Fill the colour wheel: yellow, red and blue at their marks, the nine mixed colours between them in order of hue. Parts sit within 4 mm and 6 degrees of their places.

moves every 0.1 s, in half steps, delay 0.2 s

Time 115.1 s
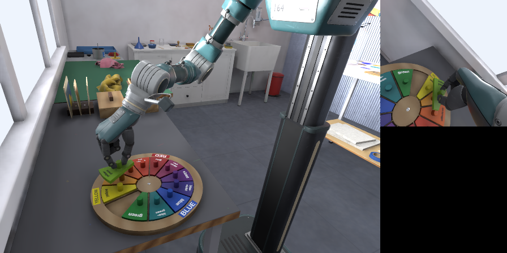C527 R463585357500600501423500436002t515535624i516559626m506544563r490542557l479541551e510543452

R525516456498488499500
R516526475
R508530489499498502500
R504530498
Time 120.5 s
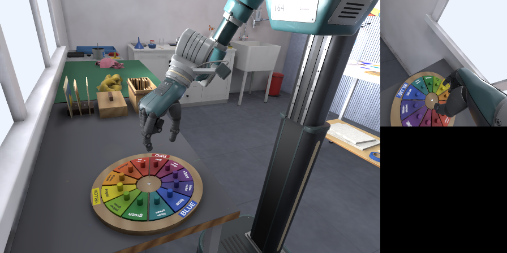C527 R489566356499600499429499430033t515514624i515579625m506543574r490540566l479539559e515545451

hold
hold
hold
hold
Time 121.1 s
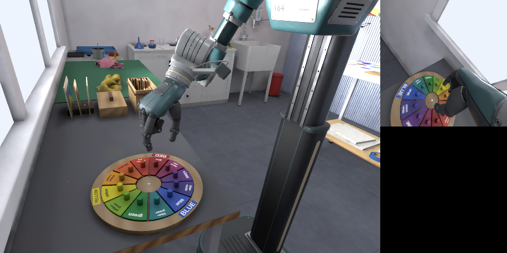C527 R489566356499600499429499430033t515514624i515579625m506543574r490540566l479539559e515545451

done
